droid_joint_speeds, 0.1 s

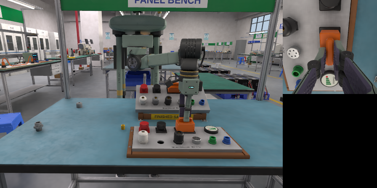R joints -55 98 86 73 84 96 72, 810 190 86, 0 0 -100, -100 1 0, 12. Torso joints 598. Base. Camera 1429 16 336, -97 1 -26, 1 100 1

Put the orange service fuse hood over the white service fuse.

[0.00, 0.00, 0.00, 0.02, 0.01, -0.01, -0.01, 0.82, 0.001, 0.000, 0.000, 0.00]
